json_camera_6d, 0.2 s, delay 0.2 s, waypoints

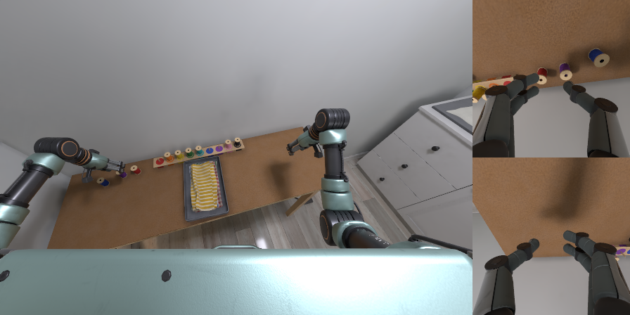R 272 -35 701, -8 34 94, -96 23 -17, 37, tips 0 -28 145, 12 27 147, -12 27 146. L -540 52 698, 0 34 94, -100 2 -1, 38, tips 0 28 145, 12 -27 146, -12 -27 146. Base. Head 0 56. Camera 732, 0 -56 -83
{"right": {"position": [0.272, -0.035, 0.701], "rotation": [0.276, 0.911, -0.306, -0.958, 0.234, -0.167], "gripper": 0.037, "thumb": [0.000, -0.028, 0.145], "index": [0.012, 0.027, 0.147], "middle": [-0.012, 0.027, 0.146]}, "left": {"position": [-0.540, 0.052, 0.698], "rotation": [0.027, 0.941, -0.338, -1.000, 0.024, -0.013], "gripper": 0.038, "thumb": [0.000, 0.028, 0.145], "index": [0.012, -0.027, 0.146], "middle": [-0.012, -0.027, 0.146]}, "base": [0.000, 0.000, 0.000], "head": [-0.001, 0.979]}

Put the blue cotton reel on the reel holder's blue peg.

{"right": {"position": [0.272, -0.034, 0.701], "rotation": [0.276, 0.911, -0.306, -0.958, 0.233, -0.168], "gripper": 0.037, "thumb": [0.000, -0.028, 0.145], "index": [0.012, 0.027, 0.147], "middle": [-0.012, 0.027, 0.146]}, "left": {"position": [-0.580, 0.066, 0.701], "rotation": [-0.206, 0.927, -0.315, -0.977, -0.177, 0.119], "gripper": 0.037, "thumb": [0.000, 0.028, 0.145], "index": [0.012, -0.026, 0.146], "middle": [-0.012, -0.027, 0.146]}, "base": [0.000, 0.000, -0.002], "head": [-0.010, 0.978]}
